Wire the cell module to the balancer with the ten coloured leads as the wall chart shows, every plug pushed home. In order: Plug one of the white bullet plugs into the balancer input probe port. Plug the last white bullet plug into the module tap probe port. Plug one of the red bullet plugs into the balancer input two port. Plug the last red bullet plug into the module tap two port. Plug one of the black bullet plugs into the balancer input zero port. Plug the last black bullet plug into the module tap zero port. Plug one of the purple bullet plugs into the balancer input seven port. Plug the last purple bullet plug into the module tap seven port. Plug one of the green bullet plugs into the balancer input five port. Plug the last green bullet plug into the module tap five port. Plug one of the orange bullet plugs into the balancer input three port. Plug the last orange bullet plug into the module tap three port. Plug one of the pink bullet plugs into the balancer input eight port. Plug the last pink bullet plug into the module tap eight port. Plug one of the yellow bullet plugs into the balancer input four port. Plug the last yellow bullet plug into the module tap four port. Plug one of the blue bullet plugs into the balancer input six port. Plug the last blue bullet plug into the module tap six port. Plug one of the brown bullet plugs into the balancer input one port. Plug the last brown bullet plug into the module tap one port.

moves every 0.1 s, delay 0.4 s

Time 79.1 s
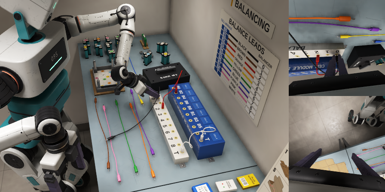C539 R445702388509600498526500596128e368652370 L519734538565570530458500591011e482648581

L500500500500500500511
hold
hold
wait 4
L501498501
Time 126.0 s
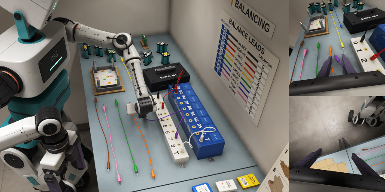C539 R445702388509600498526500596128e368651370 L494745522488571569598500518041e480663538

hold
hold
hold
hold
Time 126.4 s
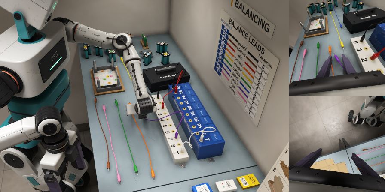C539 R445702388509600498526500596128e368651370 L494745522488571570598500517041e479663538

hold
hold
L501496501
L501487501
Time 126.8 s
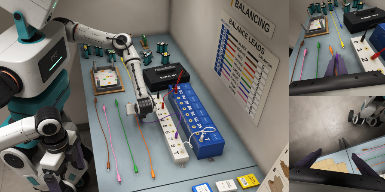C539 R444702388509600498526500596128e368651370 L493745522488571570598500517011e479663538

L501479500e502484502
L500477500
L499483500
L500492500
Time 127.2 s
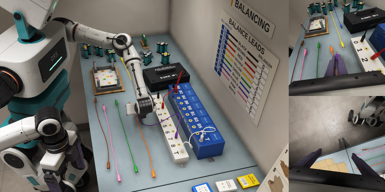C539 R445702388509600498526500596128e368651370 L494744522488571569598500517011e480663538

hold
hold
hold
hold
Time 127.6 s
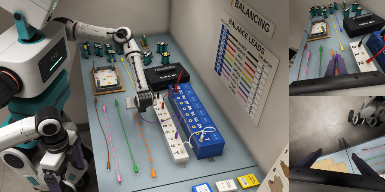C539 R444702388509600498526500596128e368652370 L494735522488571569599500517011e480656540

hold
L505496494496497499500
L511491488491492498500
L518485480484485496500
L525480472477480494500
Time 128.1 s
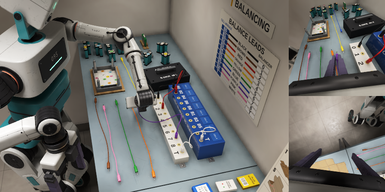C539 R445702388509600498526500596128e368652370 L494735522488571569598500517011e480656540

L529476467474478491500
L531474465475477488500e502480525
L532474465476477486500e501480525
L532474465477477484500
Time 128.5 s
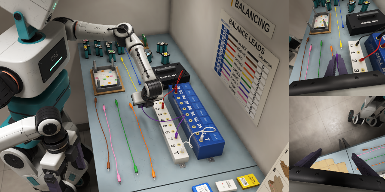C539 R445702388509600498526500596128e368652370 L500730515481583552594500534011e481653543

L531474465478478482500
L531474465479478480500
L532475464481478478500
L532475464484478477500e495482506
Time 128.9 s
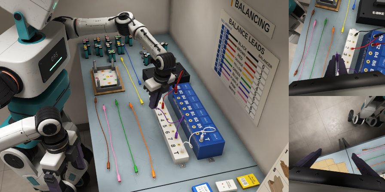C539 R445702388509600498526500596128e368652370 L513718499487599511577503564011e482645554

L532474465486478476500
L531475465488478475500
L531480468491480476500
L532488473493484479500
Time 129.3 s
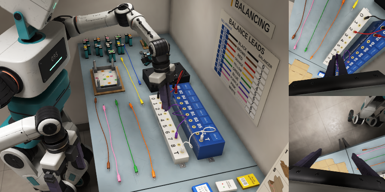C539 R445702388509600498526500596128e368652370 L527707483520596481552506585011e482639563

L532502483496489485500e497506471
L531517493498494492500e500513478
L527526498e503520486
L521531501500499499500
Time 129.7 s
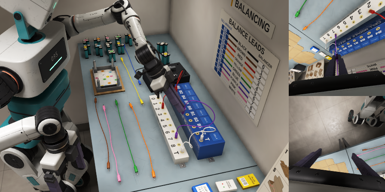C539 R444702388509600498526500596128e368652370 L541697468558578478526507596011e479632555

L512532502
L505529501
L502521501
L500513501
